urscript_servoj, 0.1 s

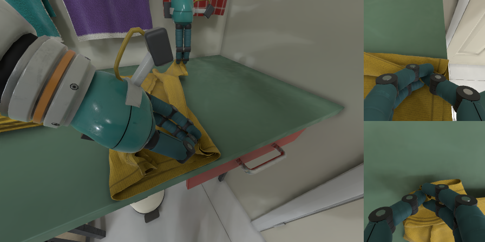R joints 88 33 -67 55 81 -87 -134, 609 -133 926, 6 0 -100, -99 12 -5, 0, tips 0 -6 146, 12 5 147, -12 5 146. L joints 84 47 -95 128 -140 31 -50, 314 -68 889, 11 -71 -70, -99 -14 -1, 0, tips 0 3 144, 12 4 142, -12 -7 146. Torso joints 482. Base. Head -15 42. Camera 189 -21 1043, 72 -19 -67, -26 -97 0
servoj([1.5291, 0.5809, -1.1616, 0.9630, 1.4195, -1.5268, -2.3439]) # right
rq_move(255) # right
set_thumb([0.000, -0.006, 0.146]) # right
set_index([0.012, 0.005, 0.147]) # right
set_middle([-0.012, 0.005, 0.146]) # right
servoj([1.4583, 0.8231, -1.6525, 2.2343, -2.4417, 0.5416, -0.8812]) # left
rq_move(255) # left
set_thumb([0.000, 0.003, 0.144]) # left
set_index([0.012, 0.004, 0.142]) # left
set_middle([-0.012, -0.007, 0.146]) # left
set_torso([0.482])
set_base([0.000, 0.000, 0.0000])
set_head([-0.2615, 0.7331])

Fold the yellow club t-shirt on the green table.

servoj([1.5353, 0.5756, -1.1612, 0.9613, 1.4206, -1.5310, -2.3523]) # right
set_thumb([0.000, 0.016, 0.133]) # right
set_index([0.012, -0.013, 0.137]) # right
set_middle([-0.012, -0.012, 0.137]) # right
set_thumb([0.000, -0.014, 0.132]) # left
set_index([0.012, 0.012, 0.138]) # left
set_middle([-0.012, 0.009, 0.139]) # left
set_base([0.000, 0.000, 0.0001])
